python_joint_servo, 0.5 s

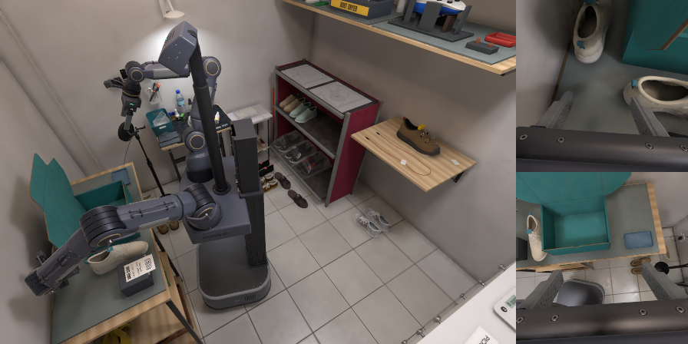R joints -13 -22 7 108 -18 70 2, 338 -214 473, 48 13 -87, 27 -96 0, 110. L joints 25 49 6 73 17 50 -102, 603 284 138, 26 -53 -81, -92 -40 -4, 79. Torso joints 577. Base. Camera -74 868 1094, -11 -70 -70, -98 19 -4
right.servo_j([-0.232, -0.389, 0.120, 1.893, -0.310, 1.223, 0.037])
right.gripper.move(0.110)
left.servo_j([0.437, 0.848, 0.104, 1.276, 0.302, 0.868, -1.774])
left.gripper.move(0.079)
torso.move(0.577)
base.move(0.000, 0.000, 0.000)

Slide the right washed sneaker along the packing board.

right.servo_j([-0.232, -0.391, 0.121, 1.894, -0.311, 1.225, 0.038])
left.servo_j([0.469, 1.084, 0.209, 0.969, 0.396, 0.976, -1.787])
